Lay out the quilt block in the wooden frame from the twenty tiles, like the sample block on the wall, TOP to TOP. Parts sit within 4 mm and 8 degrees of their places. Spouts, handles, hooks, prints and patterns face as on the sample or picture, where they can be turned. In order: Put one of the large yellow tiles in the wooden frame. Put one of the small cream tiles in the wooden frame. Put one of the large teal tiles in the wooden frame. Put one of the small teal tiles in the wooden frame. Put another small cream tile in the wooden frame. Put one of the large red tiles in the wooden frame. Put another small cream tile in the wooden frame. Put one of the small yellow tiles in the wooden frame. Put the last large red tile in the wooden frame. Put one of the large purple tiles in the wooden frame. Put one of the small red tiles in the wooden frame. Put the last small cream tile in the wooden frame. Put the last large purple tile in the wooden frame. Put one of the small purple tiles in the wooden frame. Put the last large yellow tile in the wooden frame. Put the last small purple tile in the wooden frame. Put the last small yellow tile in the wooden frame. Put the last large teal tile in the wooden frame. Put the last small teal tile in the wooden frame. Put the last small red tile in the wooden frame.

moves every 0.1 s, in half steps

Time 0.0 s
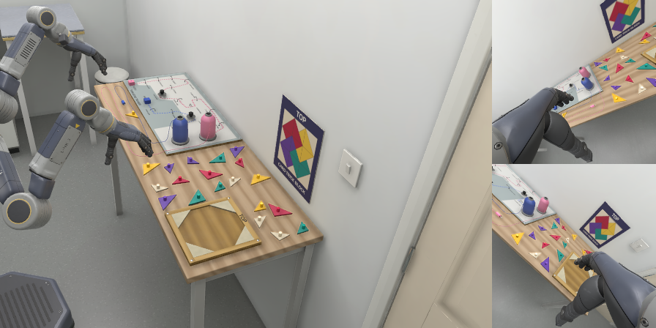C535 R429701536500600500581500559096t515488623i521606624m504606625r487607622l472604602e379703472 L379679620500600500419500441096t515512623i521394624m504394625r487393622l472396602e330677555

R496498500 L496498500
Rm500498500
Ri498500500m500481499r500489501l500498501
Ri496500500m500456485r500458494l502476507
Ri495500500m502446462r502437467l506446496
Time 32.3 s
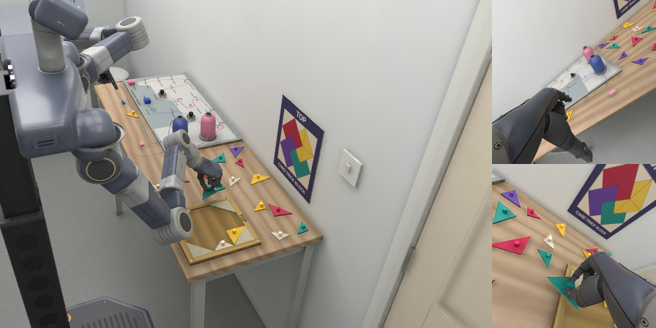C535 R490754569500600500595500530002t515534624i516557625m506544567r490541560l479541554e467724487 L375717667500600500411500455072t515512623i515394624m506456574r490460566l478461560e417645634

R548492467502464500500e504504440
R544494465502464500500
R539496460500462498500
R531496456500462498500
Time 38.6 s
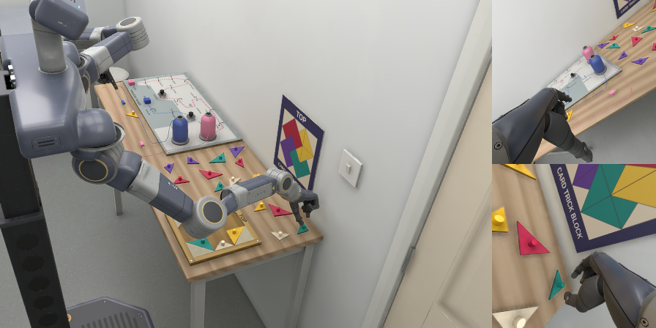C535 R571759543531593480555500584018t515524624i515569625m507543574r490541566l479539559e490702473 L375717667500600500411500455072t515512623i515394624m506456574r490460566l478461560e416645634

hold
R500516496t500504500i500497500
R502532496498500500500t500512500i500490500
R500532496i500490500
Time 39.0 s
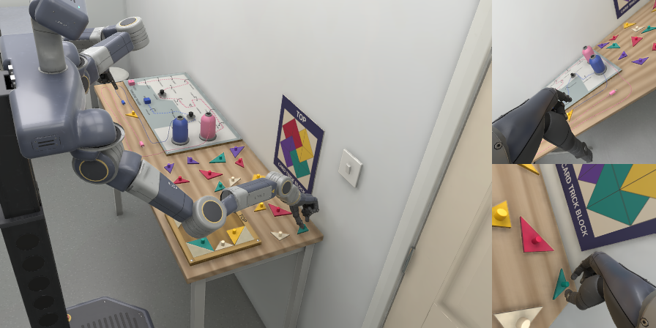C535 R571764543531593479555501584007t515531624i515563625m507543574r490541566l479539559e489703475 L375717667500600500411500455072t515512623i515394624m506456574r490460566l479461560e417645634

R498524496t500501500i500498500
R498514498t501505499i501495499m500500498r500500498l500500499
Rt500499500i500499500m499500500r500499500l500499500
Rt500504499i500496499m500500499r500500499l500500499
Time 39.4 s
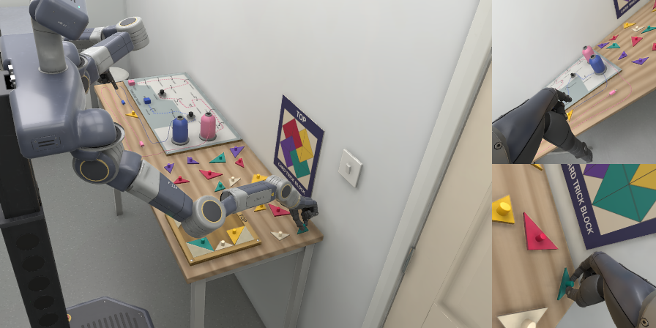C535 R571767543531593479555501584003t515534624i516560625m506543573r490540565l479539559e489704476 L375717667500600500411500455072t515512623i515394624m506456574r490460566l479461560e417645634

Rt500504499i500496499m500500497r500500497l501500498
Rt501505499
Rm500500497r500500497l501500497
R498496498i501496499m500500497r500500497
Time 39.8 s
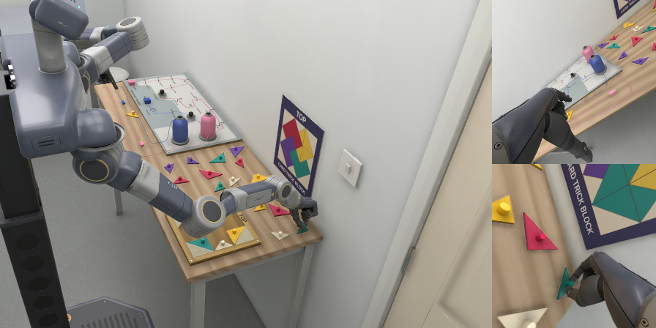C535 R571766543531593479555501584001t515535624i516559625m506544570r490540562l479539556e489704476 L375717667500600500411500455072t515512623i515394624m506456574r490460566l478461560e417645634

R498482498t500504499m500500497r500501498l500501498
R496466498500498498500r500501498
R486448493500492500500t500505499m500500498l500501499e506488470
R471440488500486500500e503490454
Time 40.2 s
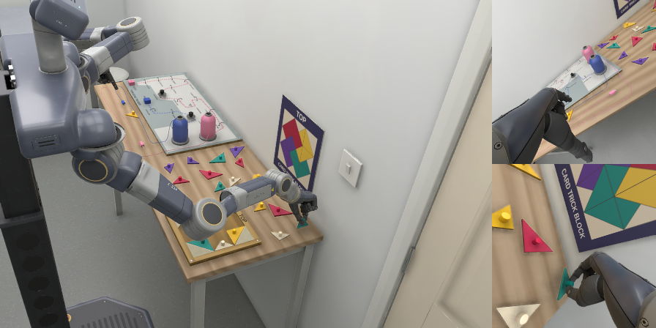C535 R569758542533592480552500586001t515535624i516559625m507544567r490541560l479540554e489702472 L375717667500600500411500455072t515512623i515394624m506456574r490460566l479461560e417645634

R443448480500478500500e488506437
R418466472500472500500e471520426
R406482468500470500500
R402494467500472502500
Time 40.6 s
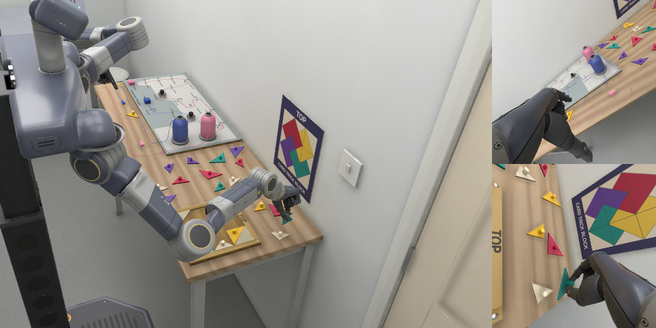C535 R552752537537592487533500594001t515536624i516559625m507544566r490541559l479540554e484706456 L375717667500600500411500455072t515512623i515394624m506456574r490460566l479461560e417645634

R402500467500472502500
R404502470500472502500e448522442
R404502468500472502500e448516444
R402502467500474502500e443514448
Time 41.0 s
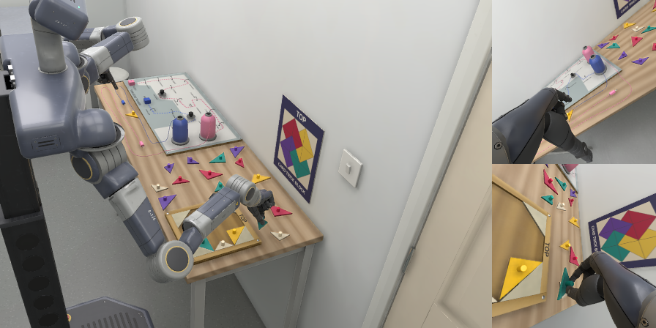C535 R531752530538592495513500599001t515536624i516559625m507544566r490541559l479540554e471712443 L375717667500600500411500455072t515512623i515394624m506456574r490460566l478461560e417645634

R402502467500474502500e441514452
R402504469500474502500e441510454
R402508469500474502500
R406510468500476502500
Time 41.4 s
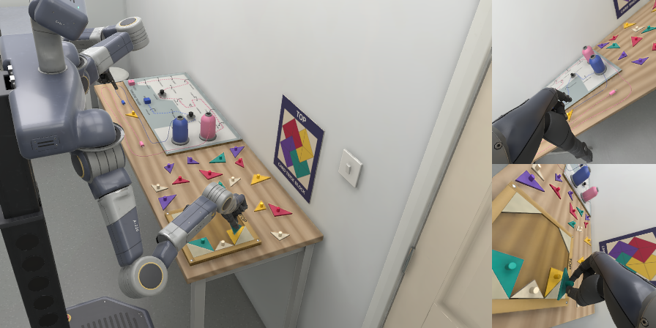C535 R510753524539592503494500600001t515536624i516559625m507544566r490541559l479540554e457714433 L375717667500600500411500455072t515512623i515394624m506456574r490460566l478461560e417646634

R416514470500478502500
R429518477500482502500
R451524483500486502500
R471524488498490502500
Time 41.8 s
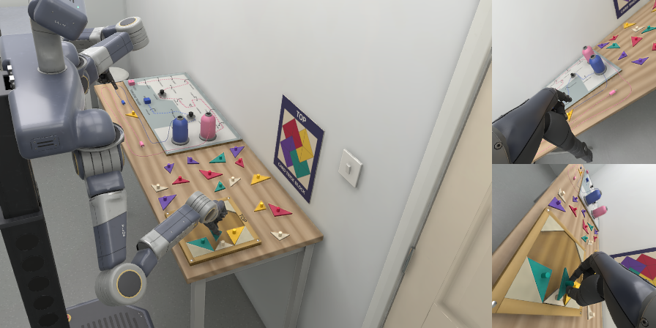C535 R497757520538592507482500598001t515536624i516559625m507544566r490541559l479540554e446713426 L375717667500600500411500455072t515512623i515394624m506456574r490460566l478461560e417645634

R486516493498494502500
hold
hold
hold
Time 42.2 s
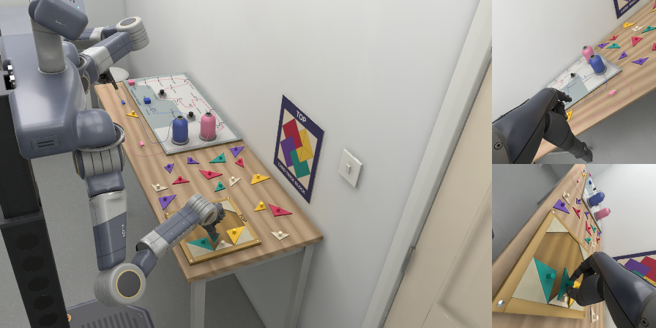C535 R496758520537593507480500598001t515536624i516559625m507544566r490541559l479540554e446713425 L376717667500600500411500455072t515512623i515394624m506456574r490460566l478461560e417645634

R500512498506500496500
R500524498510498495500
R498528498
R498524496
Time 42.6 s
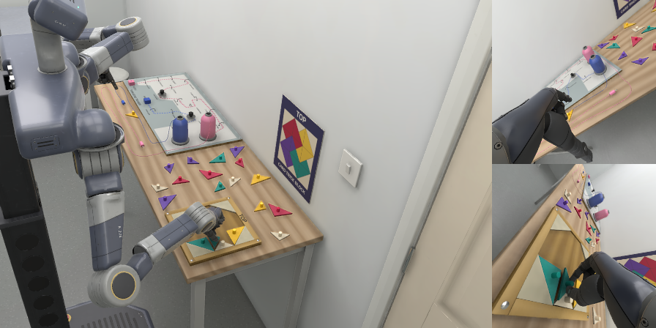C535 R496763520539591512479496598001t515536624i516559625m507544566r490541559l479540554e443713424 L375717667500600500411500455072t515512623i515394624m506456574r490460566l478461560e417645634

R501516490
R501506486
R501500488
R498500494
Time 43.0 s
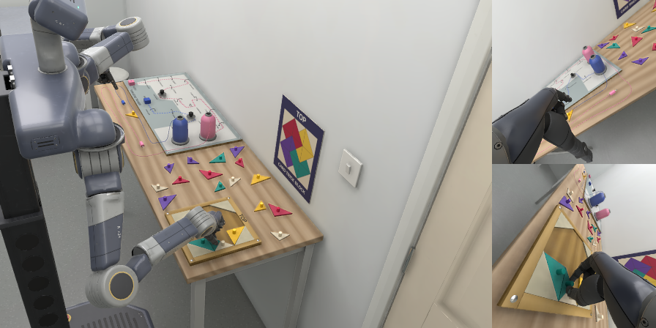C535 R497764518539591512479496598001t515536624i516559625m507544566r490541559l479540554e442712423 L375717667500600500411500455072t515512623i515394624m506456574r490460566l478461560e417645634

hold
hold
Rt502504499r500501499l500500499
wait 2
R498500500
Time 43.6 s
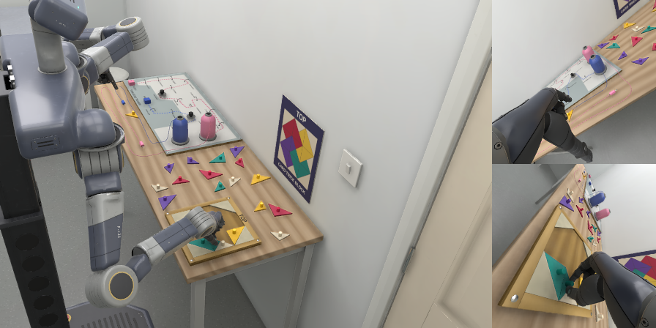C535 R497764518539591512479496598001t516536624i516559625m507544566r490542559l478540553e442712423 L375717667500600500411500455072t515512623i515394624m506456574r490460566l478461560e417645634

hold
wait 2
Rt500502499i500498499
Rt500501500i500500501
R498502498t500499500i500502500
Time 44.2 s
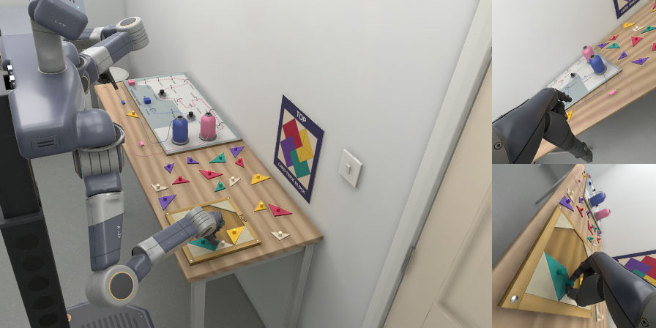C535 R497765518539591512479496598002t515535624i516559625m507544566r490542559l478540553e442713424 L375717667500600500411500455072t515512623i515394624m506456574r490460566l478461560e417645634

Rt500497500i500503500
Rt501496500i500504499
R500498500t500490500i499508500m500500502r500500502l500500502
R500482498t500488500m500501503r500500503l500500503
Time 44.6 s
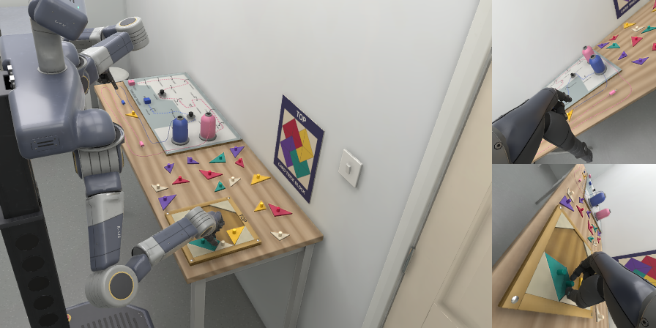C535 R497765518539591512479496598008t515531624i516564625m507544567r490542559l478540554e442713424 L375717667500600500411500455072t515512623i515394624m506456574r490460566l478461560e417645634

R502466498502502502500t500489500i499505500m500501504r500500504l500500503
R518454503500510506500t500497500m500501504
R539452511497520512500t500501500m500500502r500500502l500500502
R565462518497526516500m500500502r500500502
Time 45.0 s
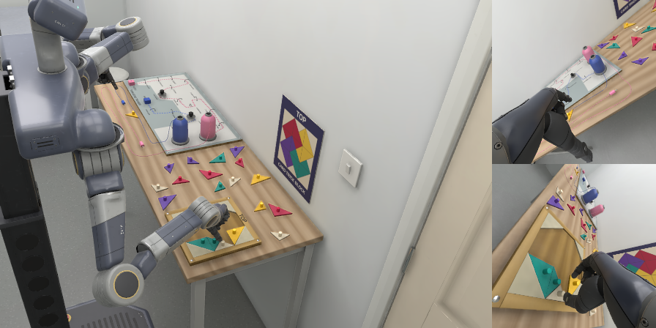C535 R501756519535593508487496599020t515523624i515570625m507545571r490542563l478540557e447713425 L375717667500600500411500455072t515512623i515394624m506456574r490460566l478461560e417645634

R587478522497530518500
R595488524499532518500m499500502r500499501l501500501
R595492522501532518500r500499501
R593496522501530516500l500499501e577478545
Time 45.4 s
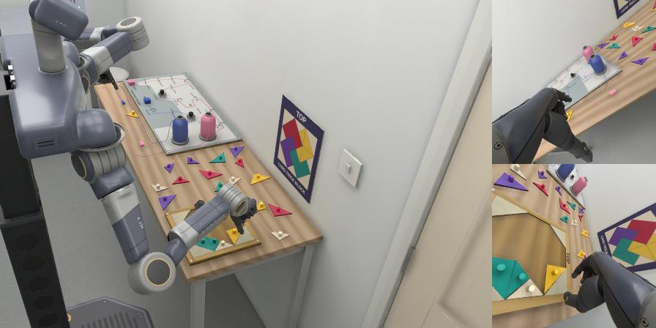C535 R520753524522598500510497599019t515524624i515570625m506544573r490541565l479540558e464712436 L376717667500600500410500455072t515512623i515394624m506456574r490460566l478461560e417645634

R593500522501530516500m500499501r500499501l500499501e573472545
R593502522503532516500e565474550
R591508520505532516500e557476554
R581514515505528514500
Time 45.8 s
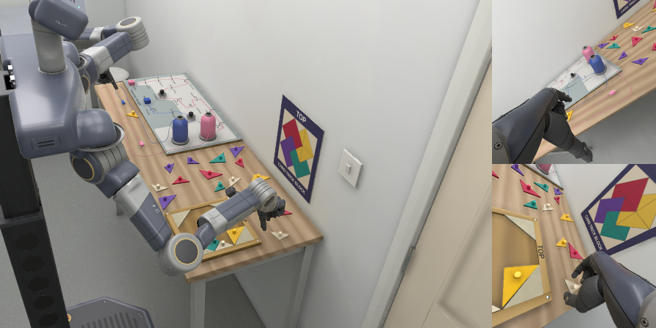C535 R540754529508600498533499594018t515524624i515570625m506543574r490540566l478539559e479706447 L375717667500600500411500455072t515512623i515394624m506456574r490460566l478461560e417645634

R565520510505524510500
R544524505503518508500
R524524502502512506500
R510514499
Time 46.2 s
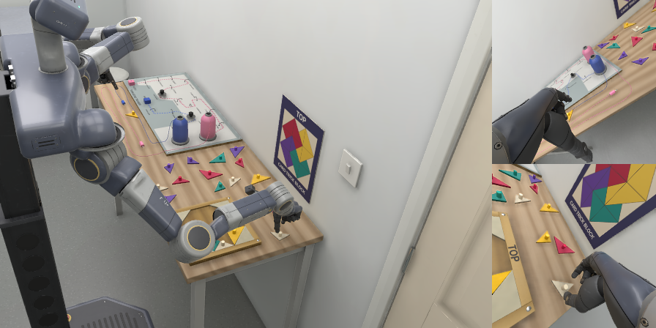C535 R550759532499600500546500589018t515524624i515570625m506543574r490540566l478539559e484705455 L375717667500600500411500455072t515512623i515394624m506456574r490460566l478461560e417645634

hold
R500500498500502498500
R498500498
hold
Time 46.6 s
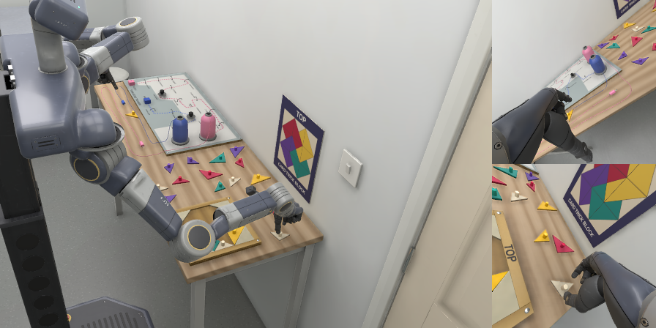C535 R551759532500600500547500588018t515524624i515570625m506543574r490540566l478539559e484705455 L375717667500600500411500455072t515512623i515394624m506456574r490460566l478461560e417645634

R498502498t500503500i500497500
R498514498t500511500i501489500
R498526498t500511500
R498530498t500503500i500496500
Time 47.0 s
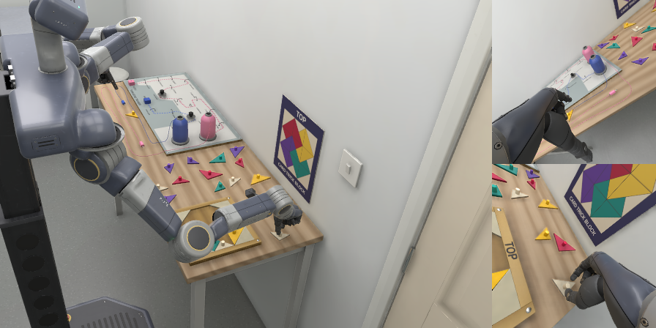C535 R550763532500600500547500588005t515532624i516561625m506543574r490540566l478539559e483706456 L375717667500600500411500455072t515512623i515394624m506456574r490460566l478461560e417645634

R498524498t500504499i500496499m500500499r500500499l501500499
R498514498t500501500i500498500m500500501r500500501l501500500
Rt500503500i500497500m500500501
Rt500499500i499500500
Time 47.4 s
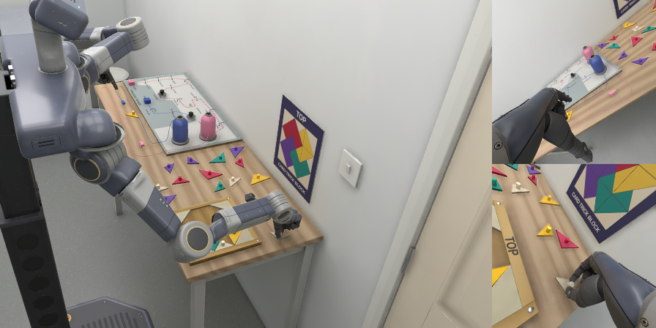C535 R551766532500600500547500588002t515534624i516559625m506543574r490540566l479539559e482708457 L375717667500600500411500455072t515512623i515394624m506456574r490460566l478461560e417645634

Rt500504499i500496499m500500498r500500498l500500499
Rm500500497r500500497l500500497
Rt501505499i501495499m500500497r500500497
R498496498t501505499m500500497r500500497l500500497
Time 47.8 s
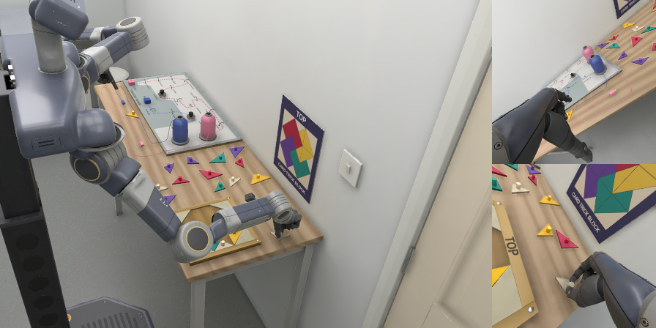C535 R550766532500600500547500588001t515534624i516558625m506543572r490540564l479539557e482708457 L375717667500600500411500455072t515512623i515394624m506456574r490460566l478461560e417645634

R500482498m500500497r500500497
R498468498t500506499m500500497l500501498e511484493
R494458502500508500500m500500497r500501498
R490458503500518500500
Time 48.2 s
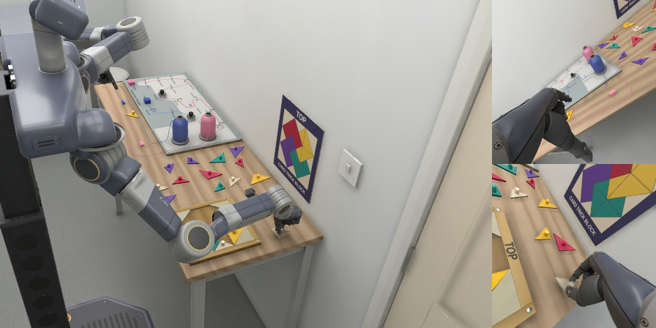C535 R550761532500600500549500587001t515535624i516558625m506544568r490540561l479540554e483705454 L375717667500600500411500455072t515512623i515394624m506456574r490460566l478461560e417645634

R479464511500526500500
R467472518500532500500i500494498m500500499r499501499l500500499
R460480521500534500500
R458486523500534500500
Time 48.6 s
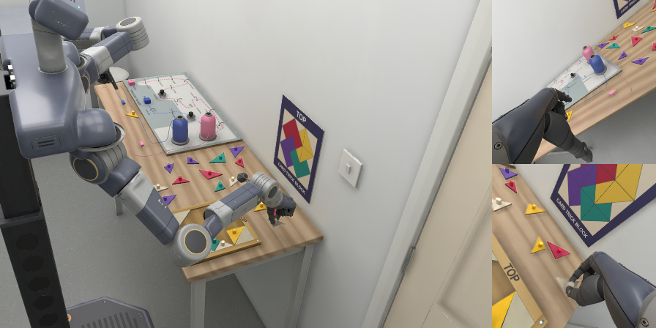C535 R544754536500600500567500574001t515535624i516558625m506544567r490541559l478540554e481707452 L375717667500600500411500455072t515512623i515394624m506456574r490460566l479461560e417645634

R455494521500536500500
R453496521500536500500e491518515
R453498519500534500500
R451500519500534500500
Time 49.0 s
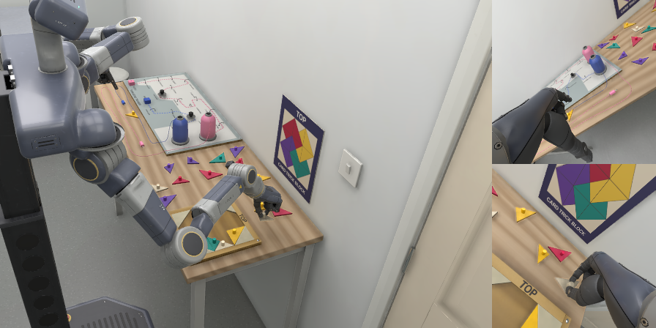C535 R534753540501600500584500554001t515535624i516558625m506544567r490541559l478540553e478711455 L375717667500600500411500455072t515512623i515394624m506456574r490460566l478461560e417645634

R447502517500534502500
R445500514500534500500
R445502510500536500500
R445506510500534500500
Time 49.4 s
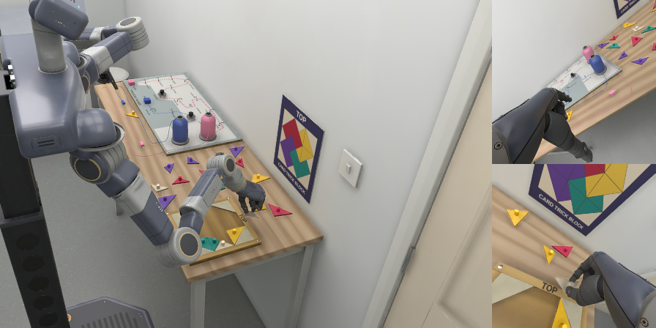C535 R523754544500600500595500530001t515535624i516558625m506544567r490541559l478540553e474717461 L375717667500600500411500455072t515512623i515394624m506456574r490460566l478461560e417645634

R449508509500530500500e492516530
R458512505500526500500e494510526
R472514502500520500500
R484514501500514500500
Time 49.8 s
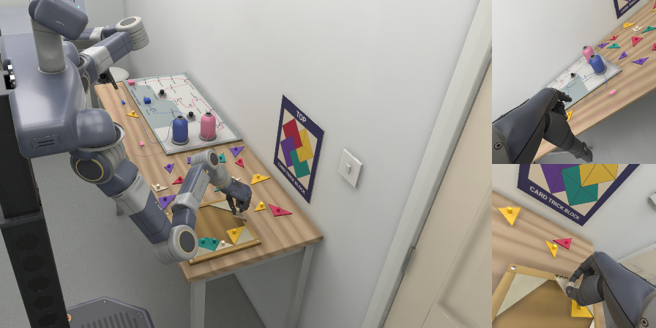C535 R514756546501600500599499511001t515535624i516558625m506544567r490541559l478540553e472721466 L375717667500600500411500455072t515512623i515394624m506456574r490460566l478461560e417645634

R492508499
hold
R498500498500500502500
hold
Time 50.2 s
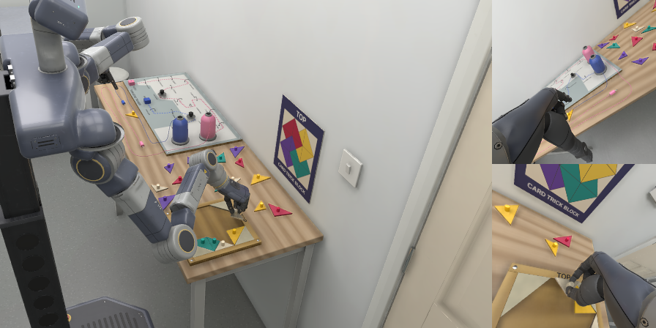C535 R513757546500600500600500508001t515535624i516558625m506544567r490541559l478540553e471721467 L375717667500600500411500455072t515512623i515394624m506456574r490460566l478461560e417645634

R500498496500500500500
R500500496
R500512498
R500526498502498500500
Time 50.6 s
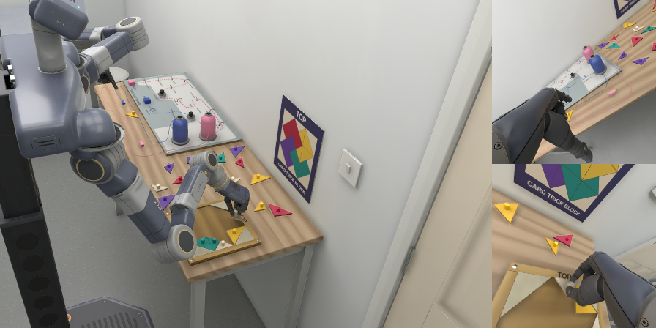C535 R513759546500600500600500508001t515535624i516558625m506544567r490541559l478540553e471721467 L375717667500600500411500455072t515512623i515394624m506456574r490460566l478461560e417645634

R500530498
R500526496
R504514496
R506506498
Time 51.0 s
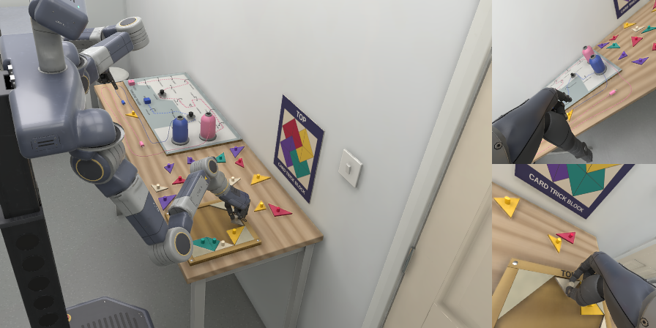C535 R514764546500600501600500508001t515535624i516558625m506544567r490541559l478540553e469723466 L375717667500600500411500455072t515512623i515394624m506456574r490460566l479461560e417645634

hold
hold
R500498498
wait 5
R500500496
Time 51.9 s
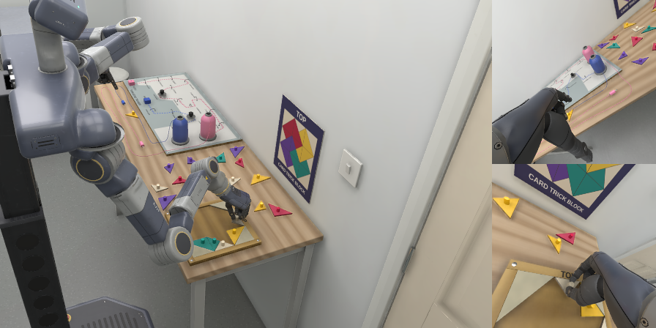C535 R514764546500600501600500508001t515535625i516558625m506544567r490541559l478540553e469723467 L375717667500600500411500455072t515512623i515394624m506456574r490460566l479461560e417645634

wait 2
R498498498
hold
R498500500502498500500
R496500500
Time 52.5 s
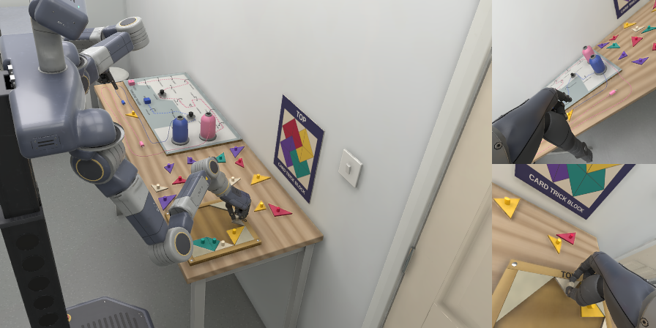C535 R514764546500600501600500509001t515535624i516558625m506544567r490541559l478540553e469723466 L375717667500600500411500455072t515512623i515394624m506456574r490460566l478461560e417645634

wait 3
R500500498t500503499i500498499
Rt500499500i500499500
Rt500498500i500501500
Rt500497500i500503500
Rt500497500i499504500
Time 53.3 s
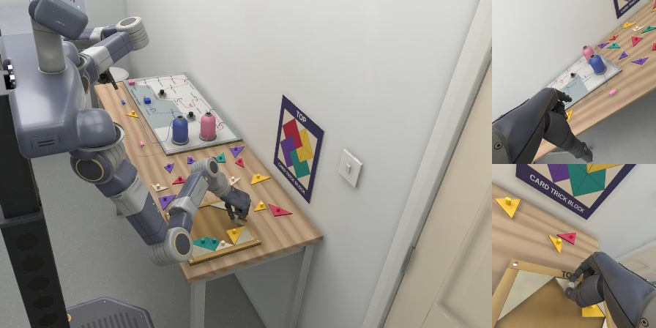C535 R514764546500600501600500509005t515532625i516560625m506544567r490541559l478540553e469723466 L375717667500600500411500455072t515512623i515394624m506456574r490460566l479461560e417645634

R498498498t500493500i499508500m500500502r500500502l500500502
R498484498t500492500i499509500m500500505r500499504l500500503
R502466498m500500505r500499505l500500503e518488501
R522454507500496500500m500499503r500499503e534476508
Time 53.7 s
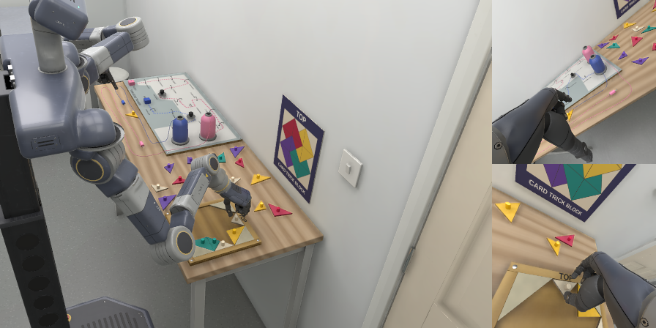C535 R515760547500600501600500510017t515524625i515569625m506544571r490540564l478540557e470722466 L375717667500600500411500455072t515512623i515394624m506456574r490460566l478461560e417645634

R545452517500492500500i500501500m500500502r500500502l500500502e545466517
R570466529500488500500m500500502r500500502e550460527
R590482538500486500500e552456536
R597494543500486500500e547454543
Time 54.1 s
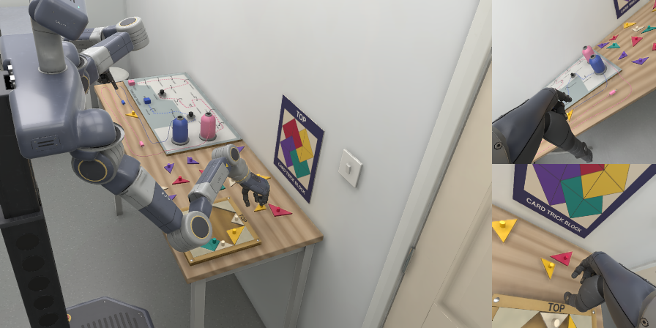C535 R531754554499600501598501519018t515524625i515570625m506543573r490540566l478540558e481714472 L375717667500600500411500455072t515512623i515394624m506456574r490460566l479461560e417646634

R596500540500488500500m500500501l501499501e541454549
R584508536500488498500e529462548
R570516529500490498500e519470543
R547524517502492498500
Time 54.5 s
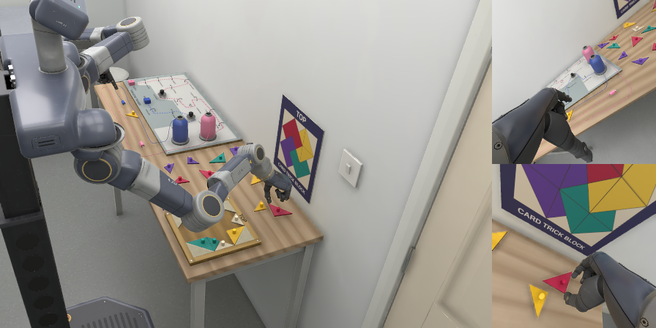C535 R549756562499600500596501526018t515524625i515570625m506543574r490540566l479539559e488705482 L375717667500600500411500455072t515512623i515394624m506456574r490460566l479461560e417645634

R526526508502494498500
R510518501
hold
hold
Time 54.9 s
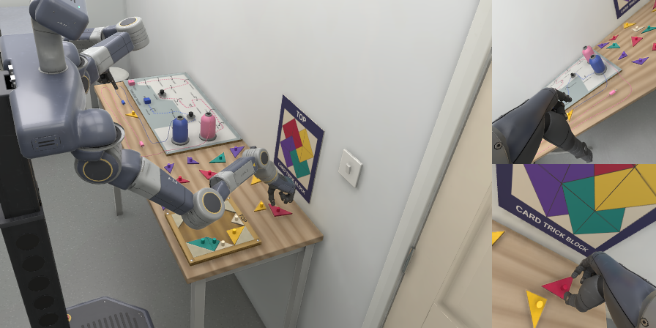C535 R551759563500600500596500529018t515524625i515570625m506543574r490540566l479539559e488704485 L375717667500600500411500455072t515512623i515394624m506456574r490460566l478461560e417645634

R498500498
R498504498t500505500i500496500
R498516498t500513500i501488500
R498528496i501488500
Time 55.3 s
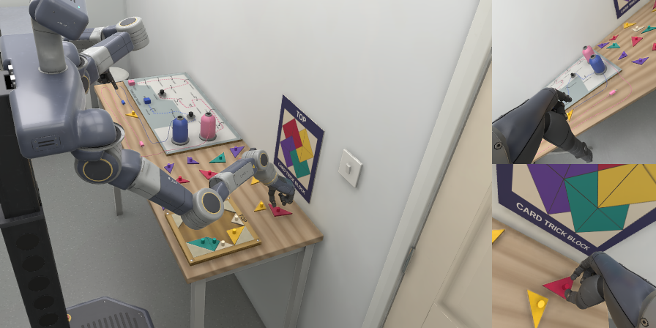C535 R551762563500600500596500528006t515532625i516562626m506543574r490540566l479539559e487705485 L375717667500600500411500455072t515512623i515394624m506456574r490460566l478461560e417645634

R498530498t501505499i501495499m500500499r500500499
R498526498t500502500i500497500m500501500r501500500
R498514498t500503499i500497499r500500499
R498504496t501506498i501493498m500500497r500500497l500500498
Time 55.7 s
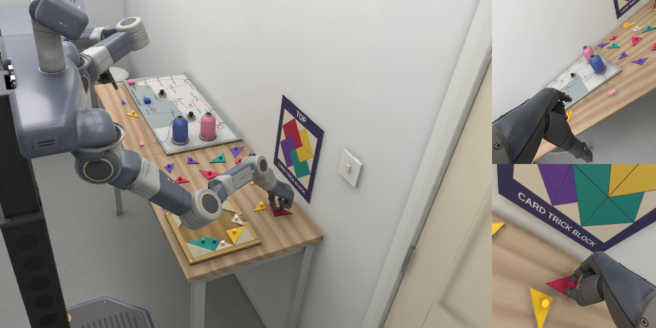C535 R551766563500600500596500528002t515535624i516558625m507544574r490540565l479539559e486706486 L375717667500600500411500455072t515512623i515394624m506456574r490460566l478461560e417645634

hold
Rt501506498m500500497r500500497l501500497
Rm500500497r500500497
Rt500506499m500500497l501501498
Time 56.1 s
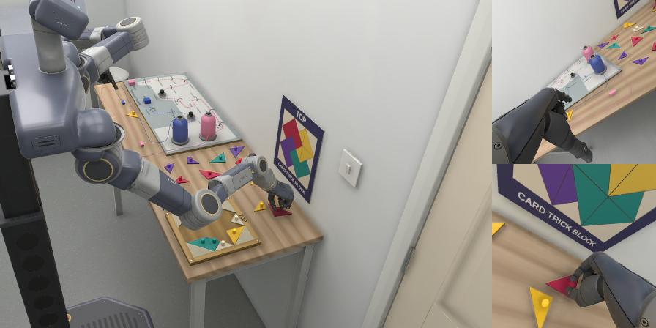C535 R551766563500600500596500528001t515535624i516558625m507544569r490540561l479539556e486707486 L375717667500600500411500455072t515512623i515394624m506456574r490460566l478461560e417645634

R500496498m500500497r500501498l500501498
R500480498
R496462498500498500500
R480448495500496500500m500500499r500501499e509490481
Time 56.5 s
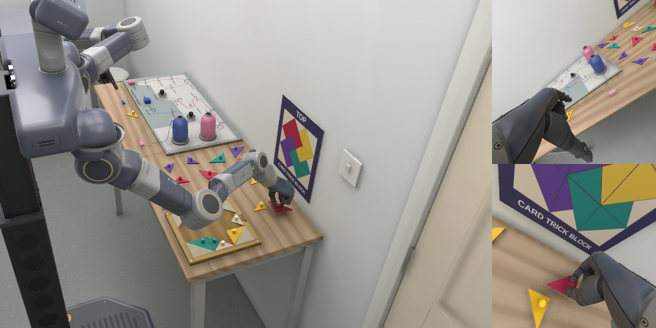C535 R550761563500600500596500529001t515535624i516558625m507544567r490541560l479540554e487706485 L375717667500600500411500455072t515512623i515394624m506456574r490460566l478461560e417645634

R458444491500494500500
R427456485500492500500
R403472482498492500500
R391488481498492500500e473532460
